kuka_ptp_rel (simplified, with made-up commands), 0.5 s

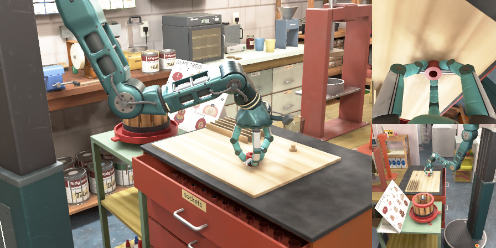R joints 54 15 92 22 -74 146, 374 -335 29, 0 0 -100, -94 33 0, 30, tips 0 -24 152, 19 11 152, -22 13 152. Torso joints 834. Base. Camera -541 -871 481, 73 61 -32, 63 -77 -4

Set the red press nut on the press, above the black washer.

PTP_REL {A1 -1.93, A2 -0.79, A3 6.55, A4 0.49, A5 -6.00, A6 0.65}
GRIP(14.4)
SET_thumb({thumb_x 0.0, thumb_y 1.7, thumb_z -1.1})
SET_index({index_x -2.0, index_y -1.3, index_z -1.7})
SET_middle({middle_x 3.2, middle_y -1.7, middle_z -1.8})
